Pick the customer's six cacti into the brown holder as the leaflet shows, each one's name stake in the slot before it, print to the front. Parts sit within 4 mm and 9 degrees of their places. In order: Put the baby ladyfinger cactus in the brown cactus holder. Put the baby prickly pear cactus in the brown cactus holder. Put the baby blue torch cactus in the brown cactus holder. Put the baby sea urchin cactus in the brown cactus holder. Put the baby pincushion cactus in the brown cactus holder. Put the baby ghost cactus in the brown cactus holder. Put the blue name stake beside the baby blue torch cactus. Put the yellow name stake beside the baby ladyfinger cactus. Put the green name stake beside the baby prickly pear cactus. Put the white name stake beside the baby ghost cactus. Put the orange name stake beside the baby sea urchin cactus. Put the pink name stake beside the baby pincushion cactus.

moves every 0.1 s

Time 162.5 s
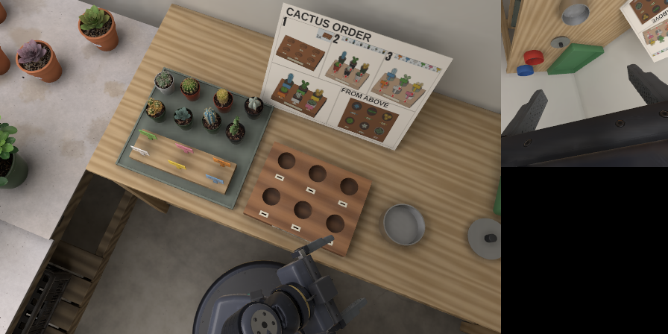C574 R546677252573558536458497591110e546627161

hold
B499504500
B495516500
B490530500
B486542500
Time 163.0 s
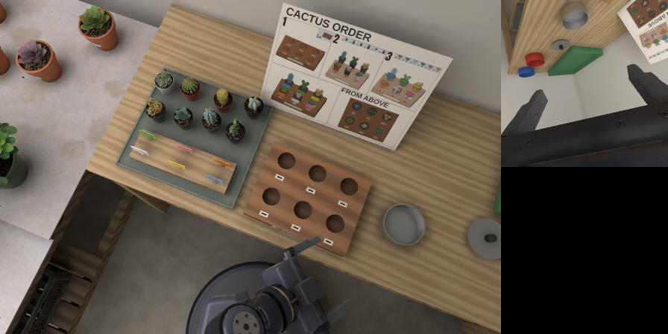C574 R537677252573558536458497591110e539627160

B484551500
B483554500
B484551500
R501500500 B486544500
B490533500
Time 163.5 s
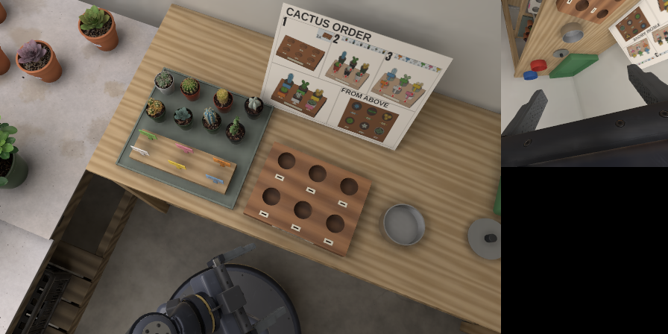C574 R510677249574558536458497591110e511627158

B494520500
hold
hold
hold
hold
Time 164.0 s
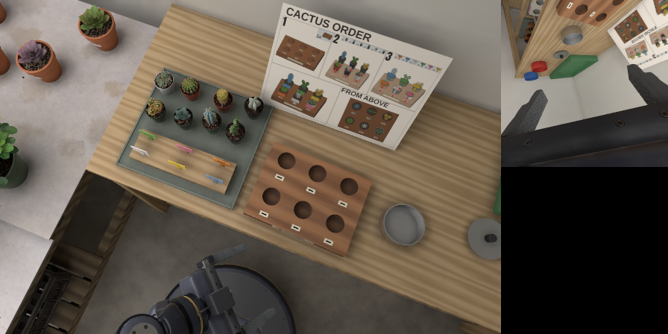C574 R506677249573558536458497591110e506627157

R500500500
R501503500e500503499
R501509500e500509500
R500516501e500516500
R500521501e500520501
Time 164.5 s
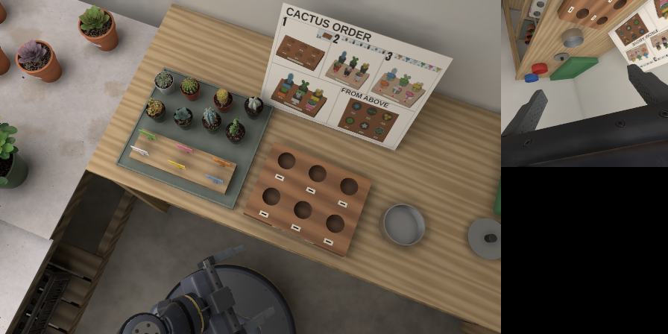C574 R506681249573558536458497591110e505630157

R500526500e499520501
R501525500e499519501
R501520500e500519500
R500518500e500519500
R500518501e500520500
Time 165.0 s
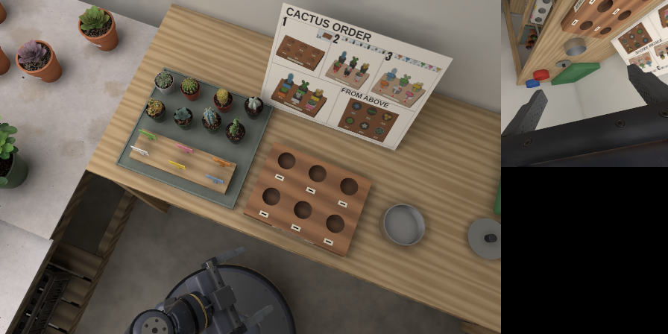C574 R506695249573558536458497591110e505641157

R500520501e500521500
R500520500e500522500
R501521500e500521500
R501520500e500520500
R500520500e500520500
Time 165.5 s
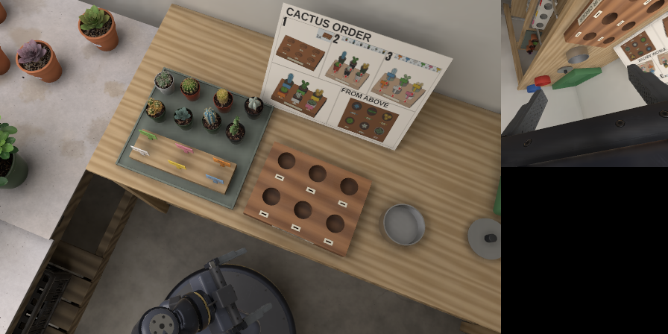C574 R506706249573558536458497591110e505652157

R500519501e500520500
R500517501e500521499
R501512500e501520499
R501506500e501511499
hold
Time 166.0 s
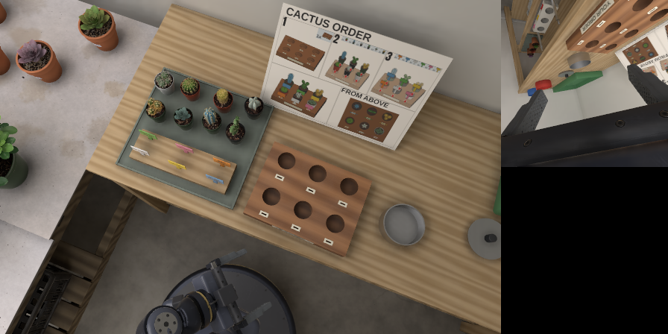C574 R506712249573558536458497591110e506662157

hold
hold
hold
R496501507502501502460
R492501516505503504460
R485502528510505508460
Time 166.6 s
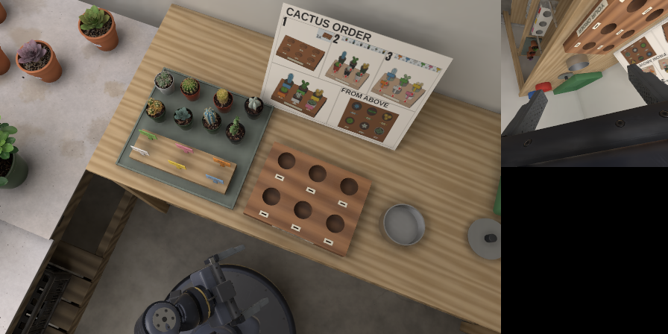C574 R504712252573558536460493591110e503659160

R479503539514506511500
R475503545517508513500
R472503548518509516500
R471503548518510517464
R470504548518511518500
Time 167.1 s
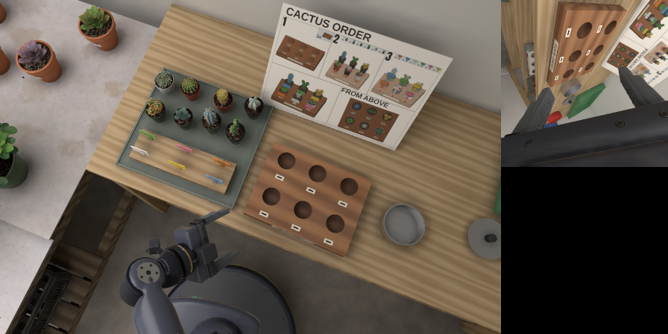C574 R492714273565563543478461589089e490649179

R469504546518512520500
R468504544518513521500
R468504542518513522500
R467504540517514523500
R468503535515515523500
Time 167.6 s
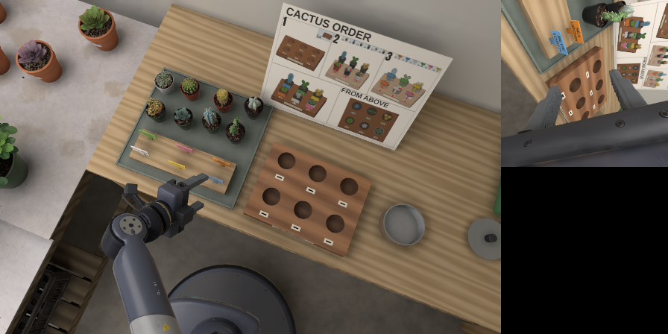C574 R474717300551569551525432569066e480646199

R469504532514515524500
R470504528513515524500
R470503524512516524500
R470503519511517524500
R471504515509518524500
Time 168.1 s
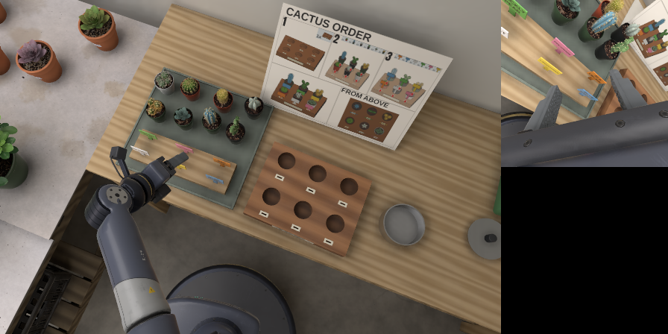C574 R457719315536575555571440537066e474646211

R472504512508518525500
R473504508507518524500
R474504503505519524500
R474504500504520524500
R475504496503519523500
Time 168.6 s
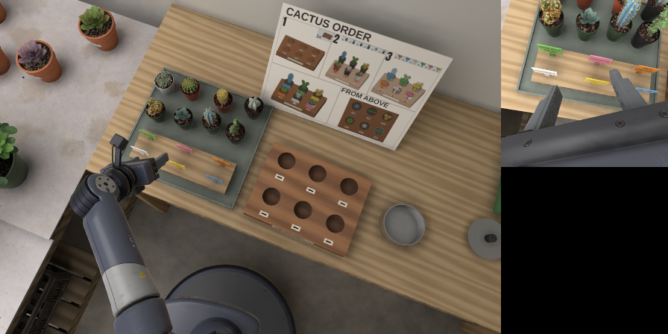C574 R442722319521581555597476499066e470647217

R478503493502518521500
R485502492501514515500
R491501494500508509500
R496501497500504505500
hold
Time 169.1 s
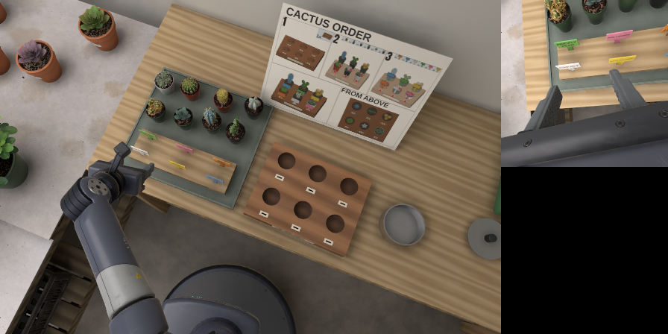C574 R434723316513584553597500477066e469647217

hold
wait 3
R502499499
hold
R502499499
hold
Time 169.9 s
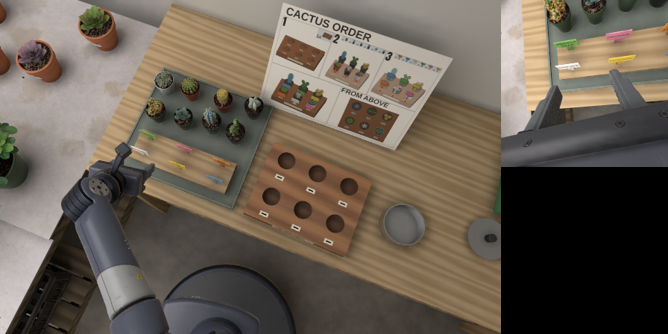C574 R434723316513584553597500477066e470647216

hold
R501493502500499500500
R502489508500498500500
R503494523501495500500
R504504538501491500500
R505513546502489499500
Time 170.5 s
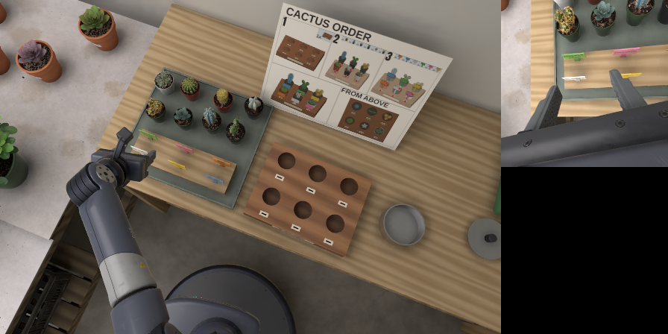C574 R435722325508584554599500485066e468648222

R505519547502490499500
R504522547502490500500
R504524546502491500500
R503523543502493500500
R501522540501495500500
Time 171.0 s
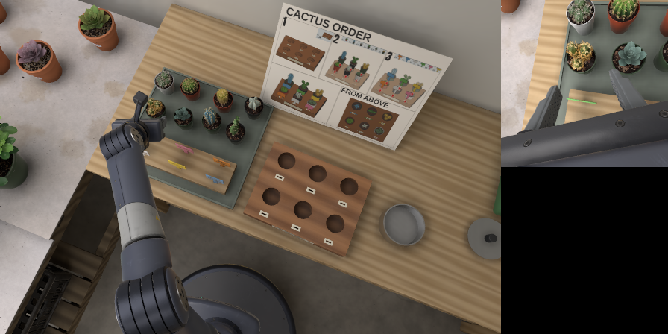C574 R438734351499582557600500502066e465656242

R500516529
R500510517501499501500
R500504507
hold
R501499499
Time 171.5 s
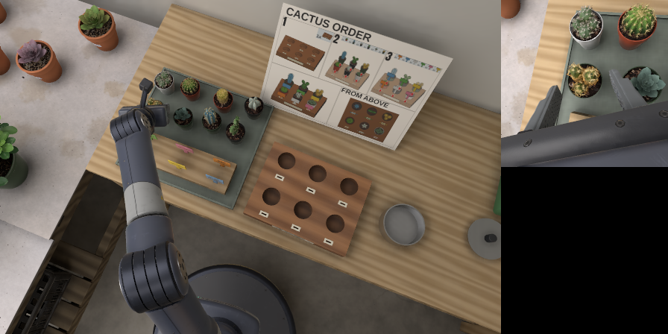C574 R437739360497582557600500504066e463661250

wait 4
R500498499
hold
hold
hold
R500504502
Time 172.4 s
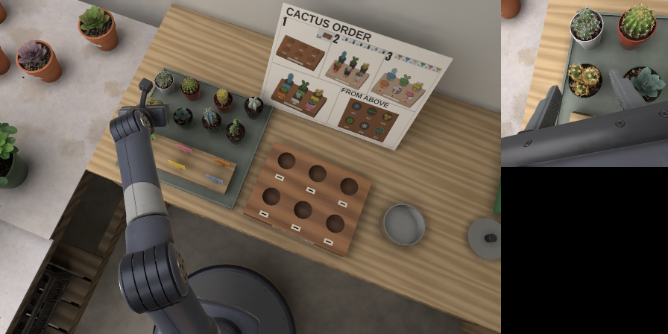C574 R437739360497582557600500504066e463661250

R500509505
R499517508
R499523509
R500522506
R501514502
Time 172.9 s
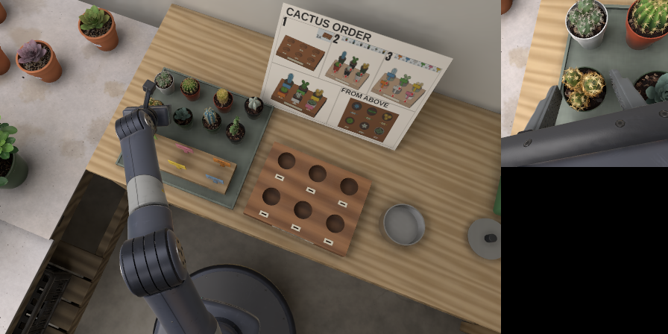C574 R437750364497582557600500504066e462666256

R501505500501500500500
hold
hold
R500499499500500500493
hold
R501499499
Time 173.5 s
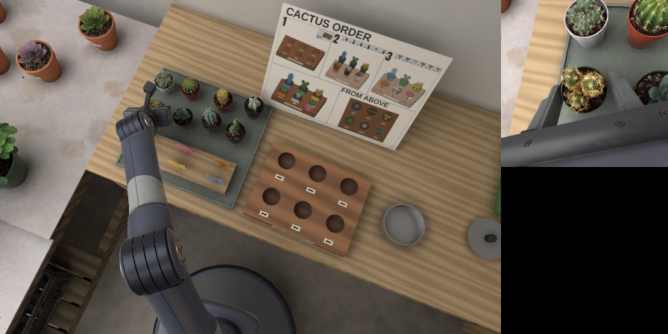C574 R437751364498582558600500504059e461666257

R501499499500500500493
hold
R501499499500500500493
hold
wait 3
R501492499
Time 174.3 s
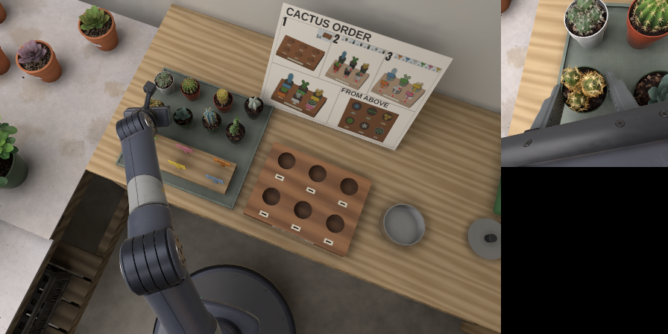C574 R437750364498582557600500504055e462666257

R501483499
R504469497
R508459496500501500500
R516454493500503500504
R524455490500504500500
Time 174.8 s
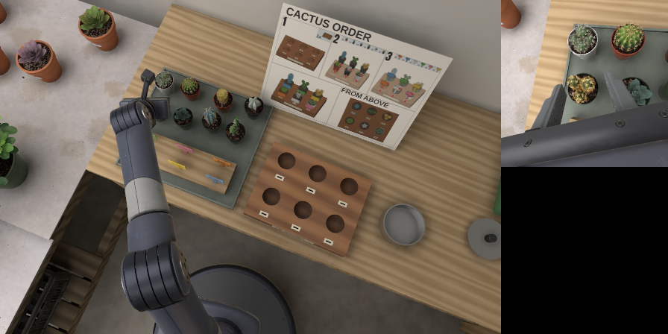C574 R441731362499582558600500501050e464661251

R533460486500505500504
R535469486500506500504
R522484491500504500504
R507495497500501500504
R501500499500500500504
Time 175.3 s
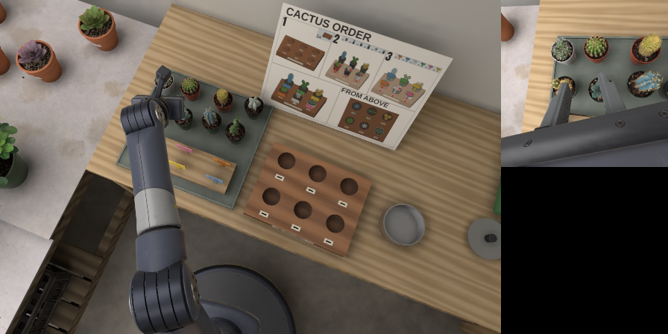C574 R452721358503582558600500495036e469656243

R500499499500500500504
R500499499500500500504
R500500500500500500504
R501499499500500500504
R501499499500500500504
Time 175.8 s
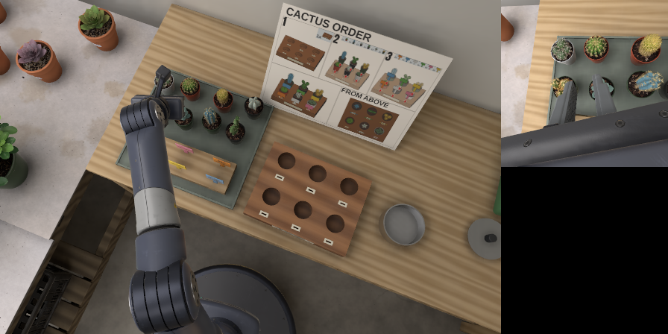C574 R452721358503582557600500495024e469656243

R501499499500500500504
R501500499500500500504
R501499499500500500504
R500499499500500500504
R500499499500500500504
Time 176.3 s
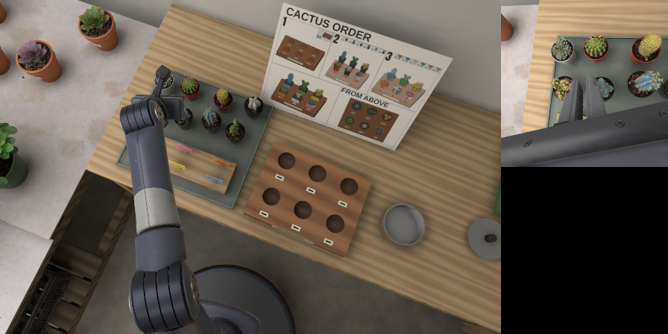C574 R452721358503582557600500495006e469656243

R501499499500500500504
R501499499500500500504
R501499499501500500540
R500497494501499500540
R499495486500498500540
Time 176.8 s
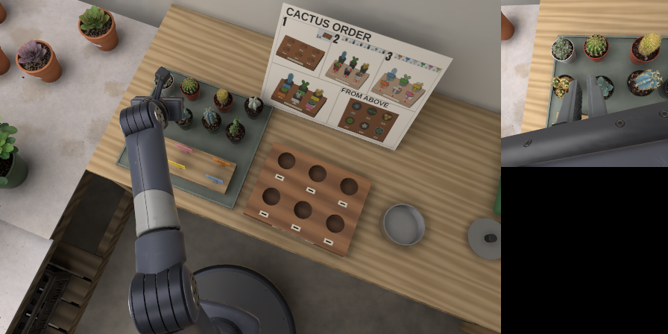C574 R452721357503582558600500496011e470656242

R496496481500494500540
R493500480500488500540
R491505486500483500538
R490509496500482500500
R488515504500482500500
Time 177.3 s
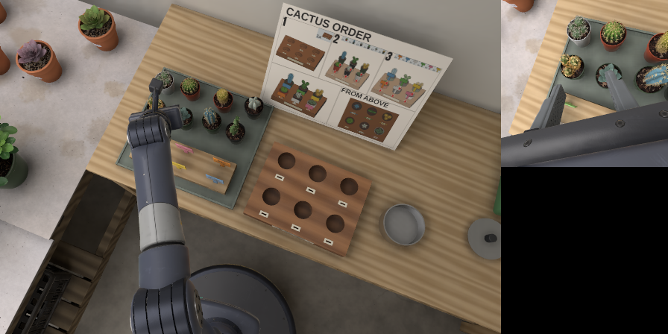C574 R447723350488582556597499522060e471653236

R487519509500481500500
R485526515500484500500
R484532521500488500500
R486528520500492500500
R492518513
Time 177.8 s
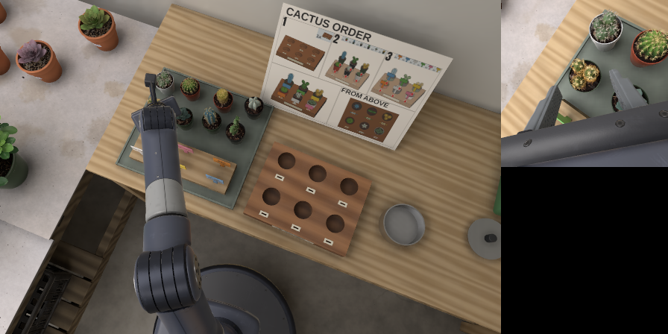C574 R439737359475582551590499544067e470660250

R496508506
hold
hold
hold
R499504501500500501500
R497510505
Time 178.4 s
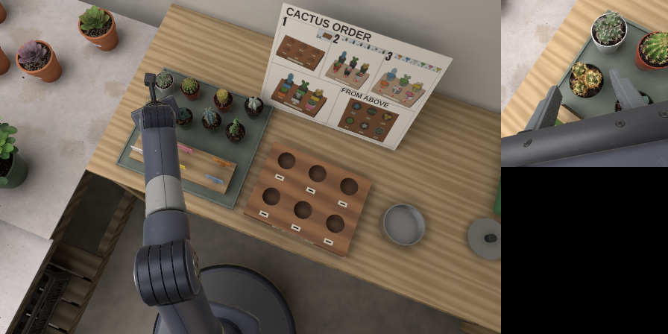C574 R438740361474582552590500544067e469662252

R496518507
R496523507500499500500
R498521505
R500514502
R500506500
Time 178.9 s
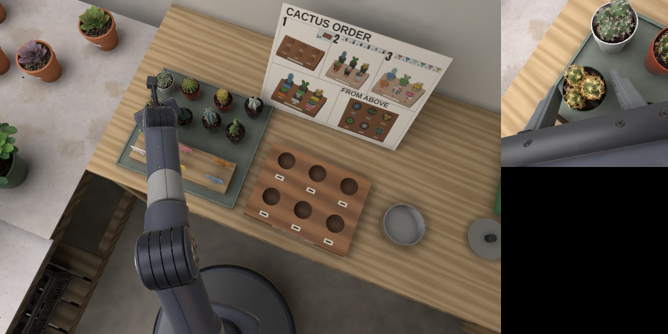C574 R436750364474582551589500545067e467666258

hold
hold
hold
R501499499500500500493
hold
R501499499500500500493
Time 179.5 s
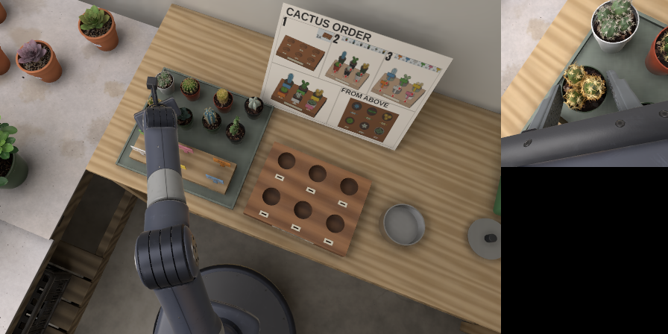C574 R436751364474582551589500545060e467667259

R501499499500500500493
R501499499500500501493
hold
R501499499501500500493
R500499499501500500504
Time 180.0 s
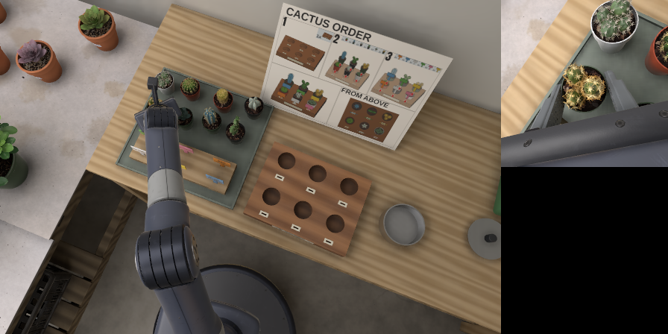C574 R436750364474582551589501545054e467667258

R500499499500500500500
hold
hold
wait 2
R501491499
R502481499
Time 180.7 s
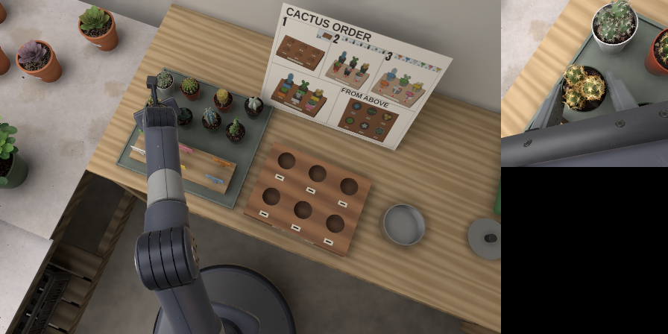C574 R436748364474582551589501545054e467666258

R505467497500501500500
R510456495500502500500
R519451492500505500500
R528453489500507500500
R537460485500509500500
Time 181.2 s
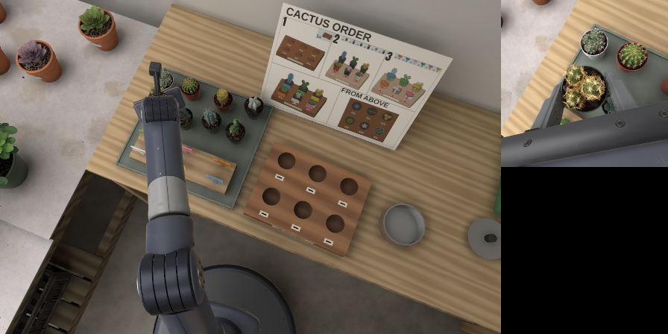C574 R446726361478582553593500537054e471659249

R544467482500510500500
R548475481500512500500
R550480480500513500500
R552485480500513500500
R553488479500513500500
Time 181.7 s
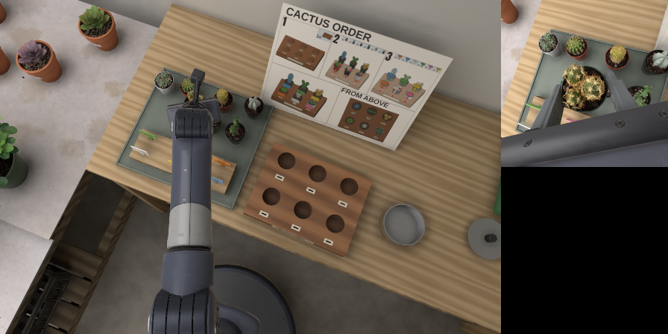C574 R470715351489581557598501518054e478652234

R553492479500513500500
R553494479500513499500
R553497479499513499500
R554498479499513500500
R555499479500514500500
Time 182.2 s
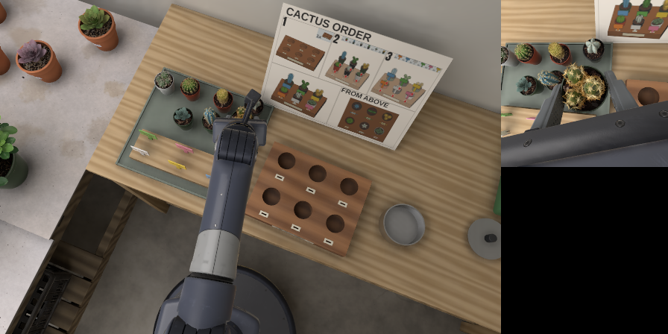C574 R501712338505582557600501491054e483648223

R553500478500514499500
R553500478500513499500
R554500478500513500500
R554501479500514500500
R553503478500514499500
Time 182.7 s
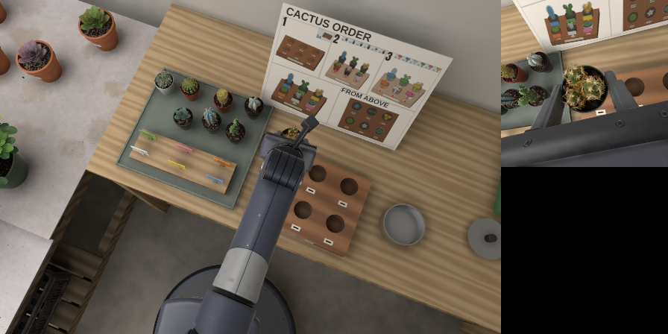C574 R530713326519582554594501466054e486647218

R553504478500513499500
R553505478500513500500
R553509479499513500500
R552513479499513499500
R550518479500513499500
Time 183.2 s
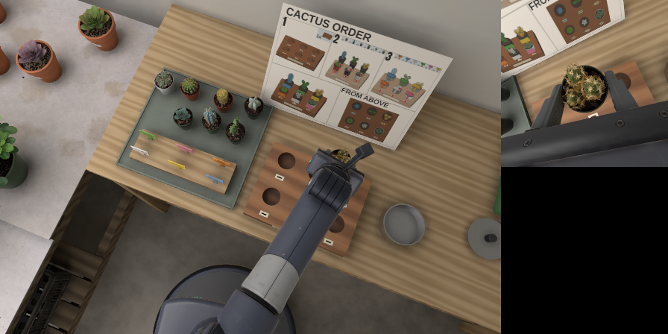C574 R558718314532582548583500444054e491648219

R546523480500512500500
R538532484500510500500
R528537489500507499500
R515532494500504499500
R505522497
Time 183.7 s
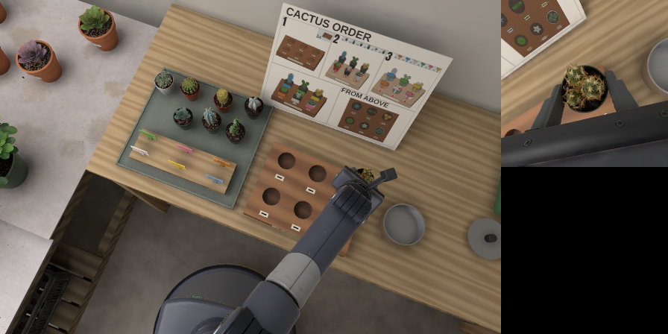C574 R574734307538582543575500434054e499651224

R500510499
hold
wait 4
R499500500
hold
hold
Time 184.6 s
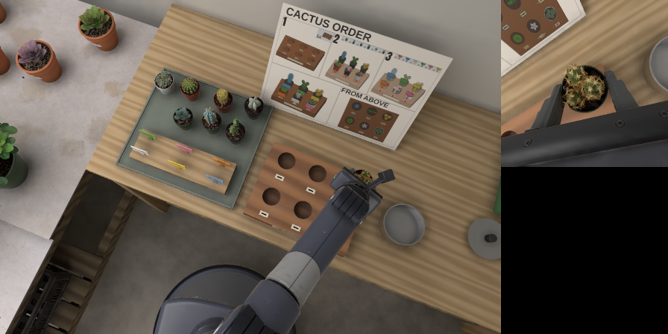C574 R573736308538582543575500434054e500651225

hold
R496502500
R494506501
R493513501
R495519501
R497523500
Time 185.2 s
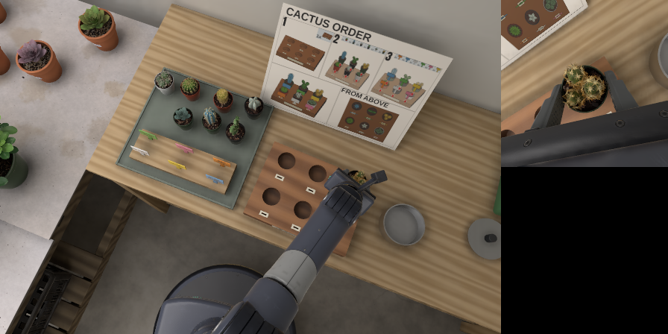C574 R571742308538582543575500434054e500652227

R499523500
R500518499
R500512499
hold
R500501499
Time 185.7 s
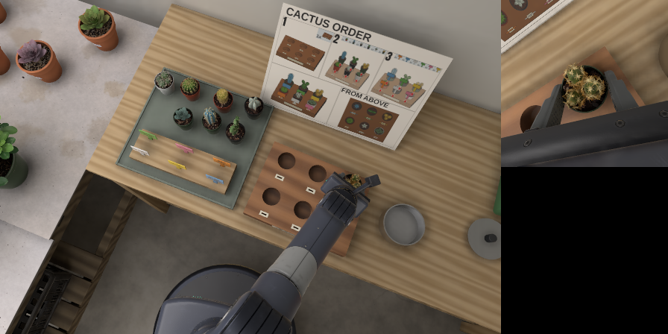C574 R571750308538582543575500434054e503654230

hold
hold
R500499500500500500512
hold
hold
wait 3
